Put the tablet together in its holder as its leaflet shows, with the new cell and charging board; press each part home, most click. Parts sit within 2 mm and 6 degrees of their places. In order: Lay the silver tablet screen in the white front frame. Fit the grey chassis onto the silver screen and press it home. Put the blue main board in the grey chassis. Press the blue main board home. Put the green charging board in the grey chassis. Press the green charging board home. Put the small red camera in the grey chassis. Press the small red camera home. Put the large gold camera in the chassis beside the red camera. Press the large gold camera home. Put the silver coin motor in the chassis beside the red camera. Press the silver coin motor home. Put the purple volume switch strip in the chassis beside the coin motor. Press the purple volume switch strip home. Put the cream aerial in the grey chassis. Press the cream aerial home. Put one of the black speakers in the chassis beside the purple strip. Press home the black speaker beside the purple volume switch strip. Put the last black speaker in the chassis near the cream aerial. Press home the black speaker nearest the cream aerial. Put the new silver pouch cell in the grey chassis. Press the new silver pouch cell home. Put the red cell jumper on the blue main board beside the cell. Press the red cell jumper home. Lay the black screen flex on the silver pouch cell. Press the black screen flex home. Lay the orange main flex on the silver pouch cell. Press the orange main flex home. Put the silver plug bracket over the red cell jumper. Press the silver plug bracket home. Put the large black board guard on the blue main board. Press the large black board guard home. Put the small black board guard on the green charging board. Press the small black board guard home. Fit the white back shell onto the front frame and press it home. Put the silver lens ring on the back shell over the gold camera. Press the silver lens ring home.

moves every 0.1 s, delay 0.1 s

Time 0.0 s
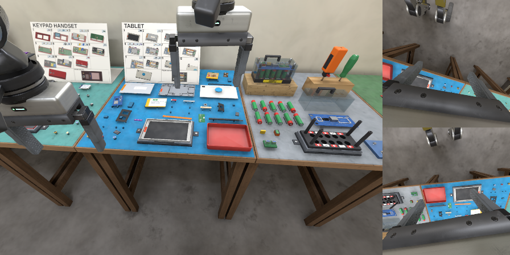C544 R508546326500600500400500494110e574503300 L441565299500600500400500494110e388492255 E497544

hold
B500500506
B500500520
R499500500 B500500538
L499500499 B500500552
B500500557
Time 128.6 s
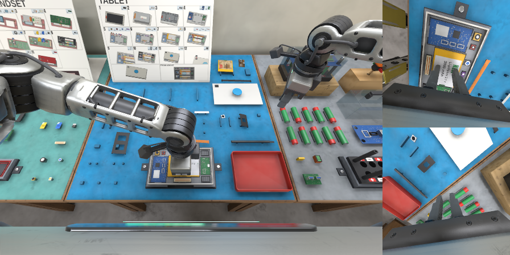C558 R572604337500600500545500589018e614530281 L494625292500600500500500600030e425550301 E500558

L500486505e498488503
L499480512500500500487
L497483530
L495491547
L495495557
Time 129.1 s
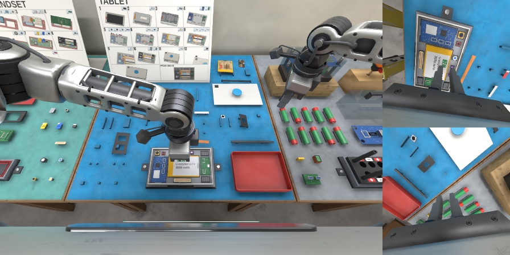C558 R572605337500600500545500589018e614530281 L493618304500600500500500600017e423544302 E500558

L495497559
L495498559
L495499558e511495504
L495499552
L496499543501500500500
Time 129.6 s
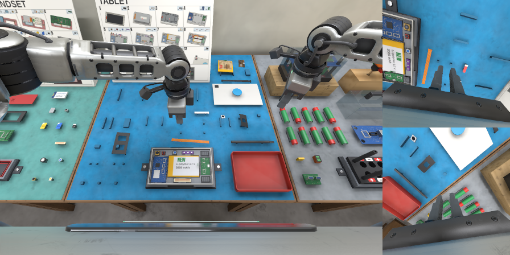C558 R572605337500600500545500589018e614530281 L490617335500600499500501600017e428541304 E500558

L497499530
L498500518
L499500509
L499500504
hold
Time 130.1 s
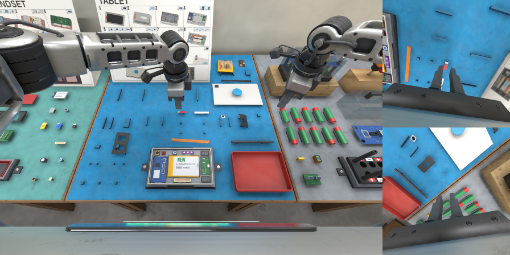C558 R572604337500600500545500589018e614530281 L489617345500600500500500600017e432542305 E500558

L500500501
hold
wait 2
L501510499
L501519499
L501522499
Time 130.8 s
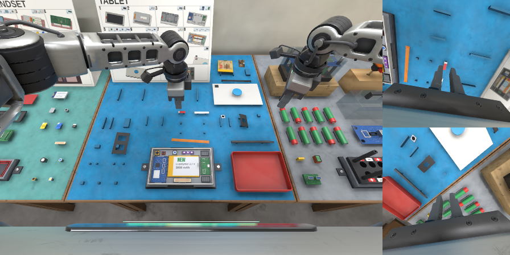C558 R572604337500600500545500589018e614530281 L489619344500600500500500600017e433544305 E500558

L500517500
L500513500
L500508500
L500505500
hold
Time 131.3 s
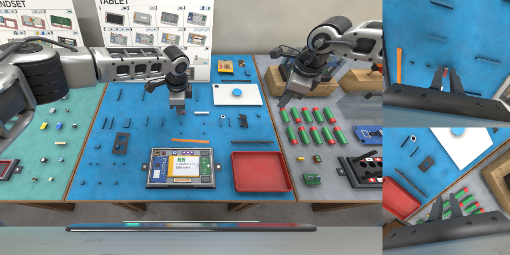C558 R572604337500600500545500589018e614530281 L489627344500600500500500600017e434548304 E500558

hold
L500500500500499500491
hold
L500500500500500500500
L500500500500501500497
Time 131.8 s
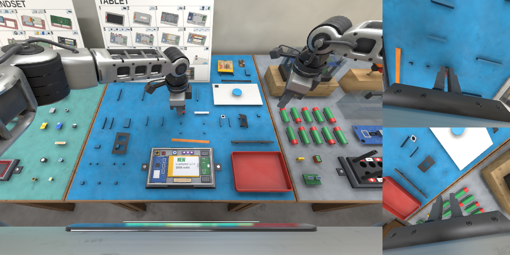C558 R572604337500600500545500589018e614530281 L489627345500600500499500600008e435548304 E500558

hold
hold
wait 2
L500497500
L500492499
L499483496e493487503
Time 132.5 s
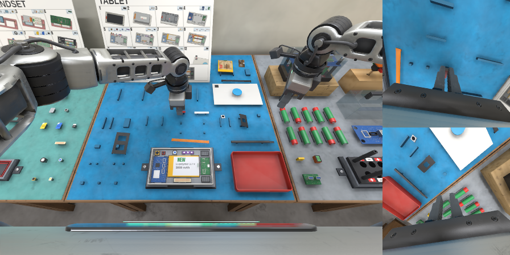C558 R572604337500600500545500589018e614530281 L489626344500600500500500600008e434547304 E500558

L498477490
L495480471
L491488452
L489496442
L489499439e472497491
